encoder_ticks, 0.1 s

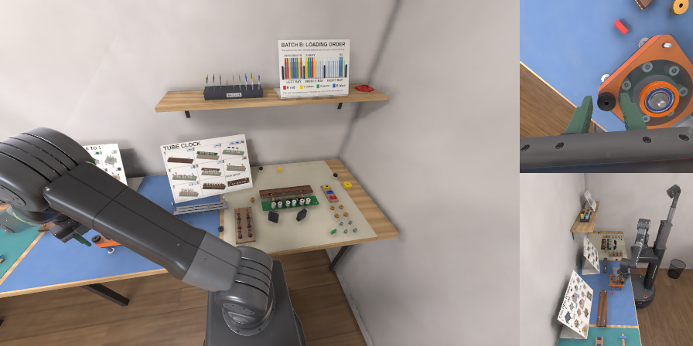R joints -70 53 65 1 62 19, 328 552 110, -1 0 -100, 77 -64 -1, 38. Torso joints 495. Base. Head -9 41. Camera -86 -9 723, 74 -11 -66, -15 -99 0
1252,2655,2787,2055,2749,2267,38,495,0,0,2048,1951,2519

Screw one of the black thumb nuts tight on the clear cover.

1252,2656,2786,2054,2751,2176,38,495,0,0,2048,1951,2519
